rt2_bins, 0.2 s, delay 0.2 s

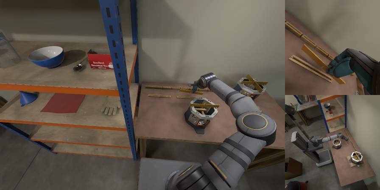R 629 -152 81, -2 0 -100, 98 -19 -2, 0, tips 13 32 104, 17 43 105, 4 43 105. Base. Camera 19 165 668, 68 6 -73, 9 -100 0

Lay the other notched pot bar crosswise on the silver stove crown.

0 110 127 155 128 125 82 255 128 128 128 128 128 128 128 128 128 128 128 128
